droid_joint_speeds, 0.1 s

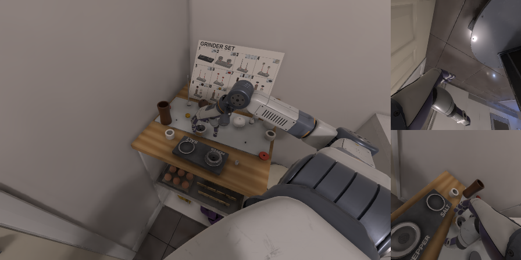R joints -6 64 7 122 71 -68 -4, 444 -346 931, -1 0 -100, 87 50 -1, 71, tips 15 4 124, 24 89 126, 6 90 125, -10 40 66, -21 39 59. L joints 20 33 -83 80 58 -92 70, 117 216 583, -98 3 -21, -20 -46 87, 96, tips 15 12 123, 21 -106 124, 4 -106 125, -13 -107 122, -28 -104 102. Torso joints 702. Base. Head -37 47. Camera 113 -48 1413, 55 -41 -73, -60 -80 0

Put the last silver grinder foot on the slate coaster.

[0.68, -0.15, -0.51, -0.52, 0.00, -0.06, -0.27, 0.26, 0.000, 0.000, 0.000, 0.000, 0.000, 0.000, 0.000, 0.000, 0.000, 0.000, 0.000, 0.000, 0.000, 0.000, 0.000, -0.01, -0.01, 0.00, -0.03, -0.01, 0.02, -0.01, 0.00, 0.000, 0.000, 0.000, 0.000, 0.000, 0.000, 0.000, 0.000, 0.000, 0.000, 0.000, 0.000, 0.000, 0.000, 0.000, 0.008, 0.000, 0.000, 0.00, 0.00, 0.00]
